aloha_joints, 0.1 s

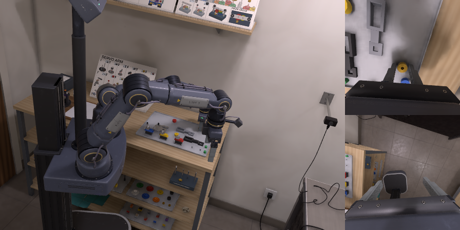R joints -16 30 -7 72 -16 82 13, 528 -189 359, 0 0 -100, 0 -100 0, 110. L joints 14 77 -49 37 32 65 129, 607 475 22, -1 0 -100, 25 97 0, 34. Torso joints 583. Base. Camera 272 -1218 1136, 7 85 -52, 99 -1 13
[0.249, 1.342, -0.854, 0.652, 0.562, 1.138, 2.245, 0.31, -0.283, 0.526, -0.126, 1.249, -0.285, 1.436, 0.222, 1.00, 0.583, 0.000, 0.000, 0.000]

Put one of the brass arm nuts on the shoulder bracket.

[0.249, 1.342, -0.854, 0.651, 0.562, 1.138, 2.245, 0.13, -0.283, 0.526, -0.126, 1.249, -0.285, 1.436, 0.222, 1.00, 0.583, 0.000, 0.000, 0.000]
